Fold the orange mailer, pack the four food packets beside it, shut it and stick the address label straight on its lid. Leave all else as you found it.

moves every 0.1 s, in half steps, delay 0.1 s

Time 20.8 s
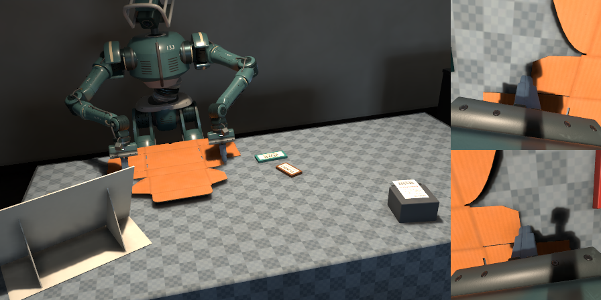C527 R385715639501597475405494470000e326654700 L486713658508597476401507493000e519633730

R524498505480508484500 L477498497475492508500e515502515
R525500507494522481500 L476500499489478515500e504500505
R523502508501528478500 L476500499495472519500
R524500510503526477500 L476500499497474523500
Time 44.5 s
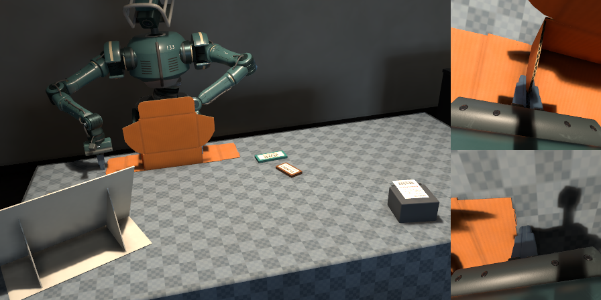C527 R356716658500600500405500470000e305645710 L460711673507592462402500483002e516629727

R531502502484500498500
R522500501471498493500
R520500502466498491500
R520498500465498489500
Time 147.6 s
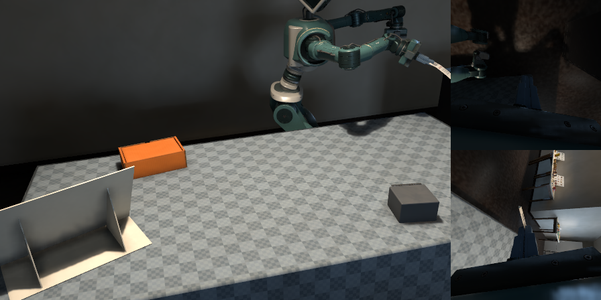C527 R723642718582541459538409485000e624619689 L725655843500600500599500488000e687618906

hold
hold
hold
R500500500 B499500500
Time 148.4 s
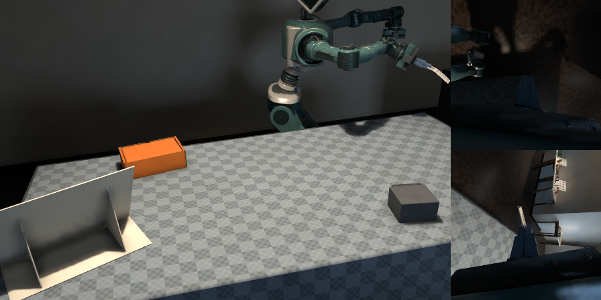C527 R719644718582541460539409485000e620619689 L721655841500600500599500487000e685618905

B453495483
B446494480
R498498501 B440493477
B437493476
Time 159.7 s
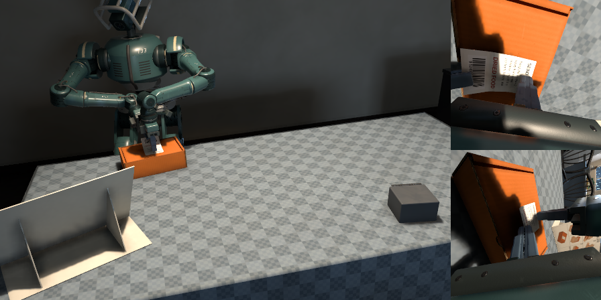C527 R407689670540555427519417448000e313642696 L414693649500600500533500406000e471635700

L499514503
hold
hold
R497500503
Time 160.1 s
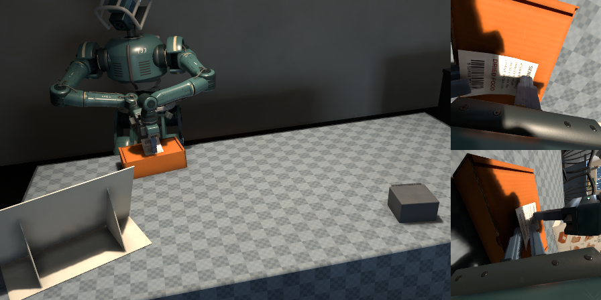C527 R407689670541555427518417447014e313642696 L414694650500600499533499406000e471636700

R489494526
R483484553500502500526 L499508503502500499513
R480464570e495492498 L499508507
R477446573500500500540e498476494 L496508510500500500525
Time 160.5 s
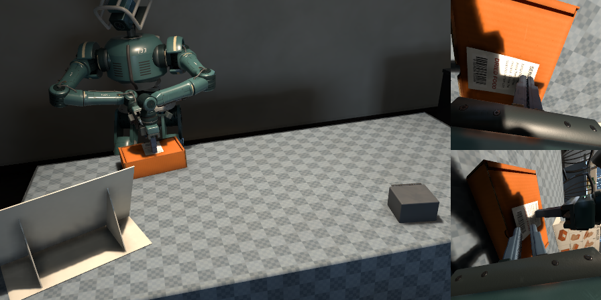C527 R404685680540555427518417447025e311641696 L414694651500600500533500406010e471636700

R477430564500500500540 L496508510
R483424551500500500535 L497508512500500500521
R491448530 L497508514
L497508514503500501519
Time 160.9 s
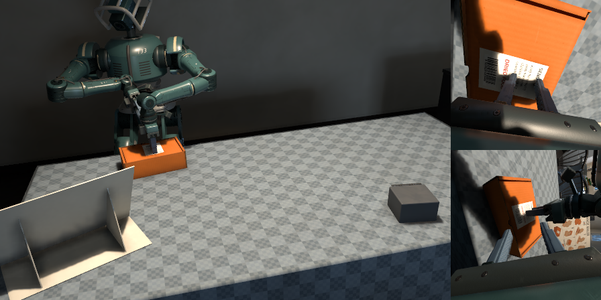C527 R400671691541555427518417448057e311636695 L413694653500600499533499406039e472636700

L495508515
L497508514502500499518
L495508515
L497508514502500499518
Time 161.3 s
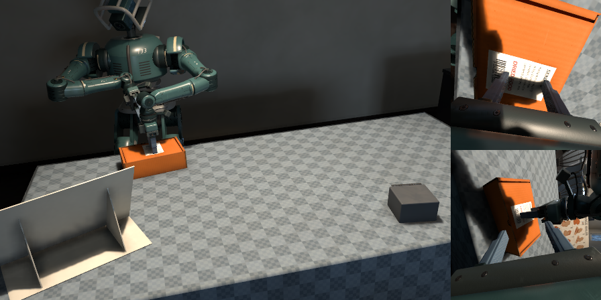C527 R400671691540555427518417447069e312635695 L412694656500600499533499406067e473636701

L495508515503500501500
L497508514503500501519
L496508517
L497508514
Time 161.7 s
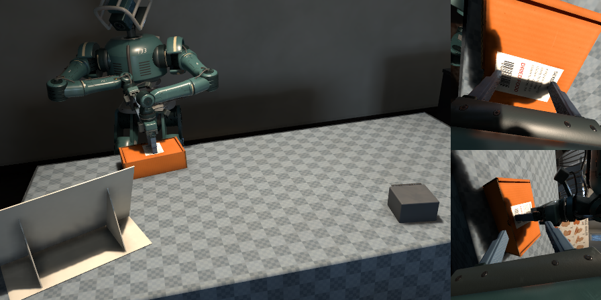C527 R400671691540555427518417447069e312635695 L411694660500600499533499406095e474637701

hold
L499506507
hold
hold
L501484506
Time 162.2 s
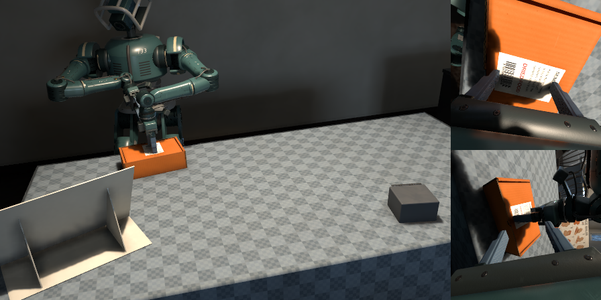C527 R400671691540555427518417447069e312635695 L411694660500600498533498406095e475637701

L501458506
L503430503
L508418509
L521424528
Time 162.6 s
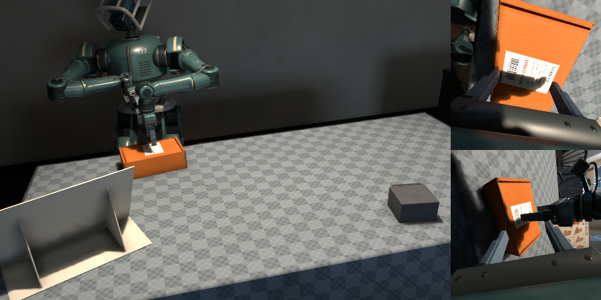C527 R400671691540555427518417447069e312635695 L411681662500600500533500406094e476631701

L536436548
L547446558
L546456557e554472536
L528476536e534482525
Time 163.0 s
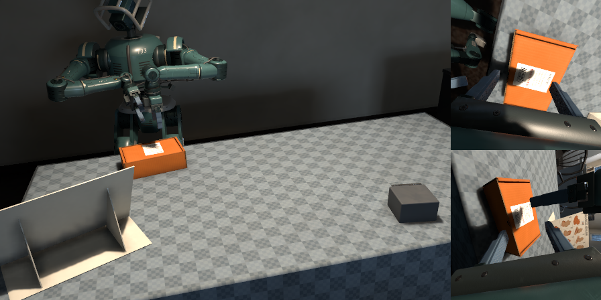C527 R400671691540555427518417447069e312635695 L420668673500600500533500406094e487625708

L510492513
hold
hold
hold
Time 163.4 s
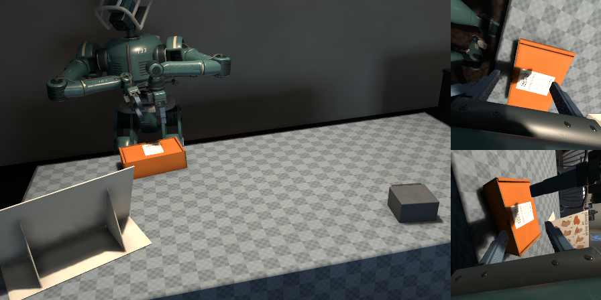C527 R400671691540555427518417447069e312635695 L421667675500600500533500406094e488624709

hold
hold
hold
hold
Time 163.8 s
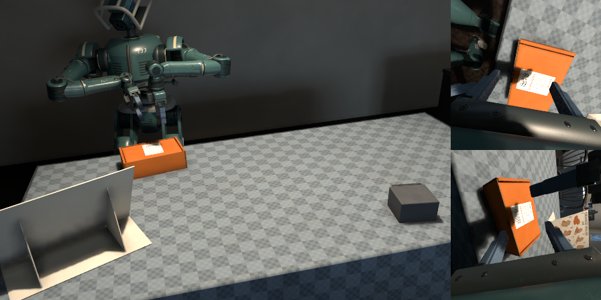C527 R400671691540555427518417447069e312635695 L421667675500600500533500406094e488624709

hold
hold
hold
hold
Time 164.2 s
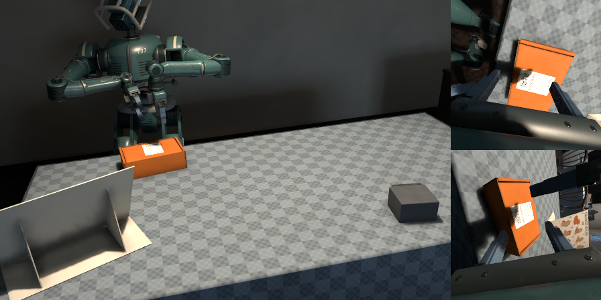C527 R400671691540555427518417447069e312635695 L421667675500600500533500406094e488624709

done
